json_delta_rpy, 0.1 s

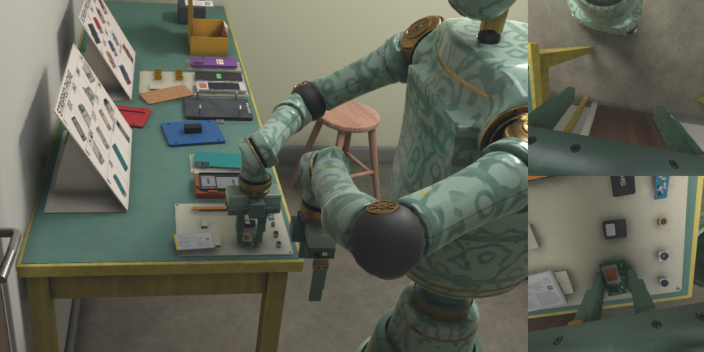R 416 -115 20, 0 0 -100, -99 -11 0, 33. L 335 126 118, 0 1 -100, 0 100 1, 110. Base. Camera 581 1031 859, -14 -85 -51, -99 10 9

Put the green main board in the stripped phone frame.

{"right": {"position": {"x": 0.4, "y": 0.1, "z": 3.5}, "grip": 0.28}}
